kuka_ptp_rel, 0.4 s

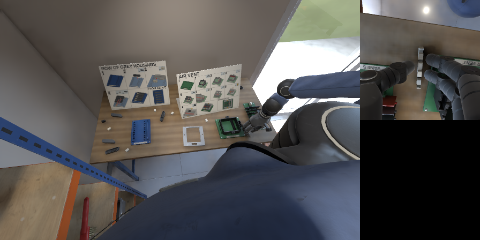R joints 80 100 -124 119 -48 -16 28, 303 -641 882, 1 5 -100, 28 96 5, 17, tips 0 -21 176, 15 19 178, -15 19 178. Torso joints 918. Camera 113 -43 1720, 47 -24 -85, -47 -88 -1

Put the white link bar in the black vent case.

PTP_REL {A1 -0.43, A2 -0.89, A3 -0.39, A4 0.25, A5 0.15, A6 -1.99, A7 0.98}
GRIP(13.4)
SET_thumb({thumb_x 0.0, thumb_y 2.3, thumb_z -0.1})
SET_index({index_x 0.0, index_y -2.5, index_z 0.3})
SET_middle({middle_x 0.0, middle_y -2.7, middle_z 0.4})
